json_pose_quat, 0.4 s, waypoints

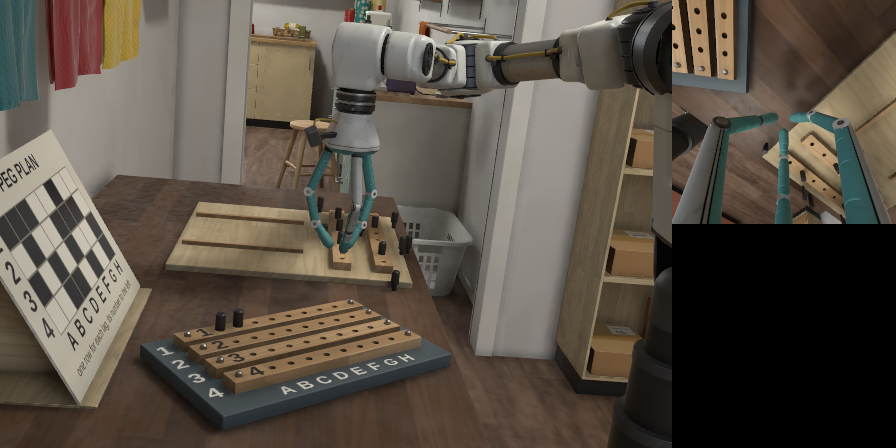R 472 -184 84, 1 0 -100, 30 -96 0, 21, tips 0 -17 200, 14 8 200, -15 8 200. Base. Camera 471 1026 453, 1 -96 -27, -100 -3 9
{"arm": {"position": [0.472, -0.184, 0.084], "rotation": [0.001, -0.989, -0.150, -0.004], "gripper": 0.021, "thumb": [0.000, -0.017, 0.200], "index": [0.014, 0.008, 0.200], "middle": [-0.015, 0.008, 0.200]}, "base": [0.000, 0.000, 0.000]}

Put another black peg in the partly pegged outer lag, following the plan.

{"arm": {"position": [0.418, -0.291, 0.082], "rotation": [-0.001, -0.989, -0.149, -0.001], "thumb": [0.000, -0.016, 0.199]}}
